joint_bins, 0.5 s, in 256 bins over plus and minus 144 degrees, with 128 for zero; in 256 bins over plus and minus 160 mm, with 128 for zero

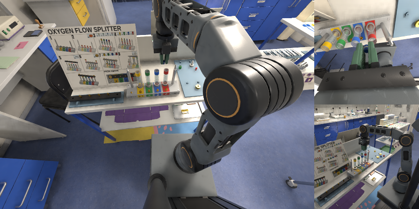R joints -19 5 88 0 87 13, 438 130 187, 0 0 -100, 10 -100 0, 11. Torso joints 302. Base. Camera 8 166 495, 52 -1 -86, -1 -100 0

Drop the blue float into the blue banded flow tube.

124 128 130 128 126 132 22 128 128 128 128
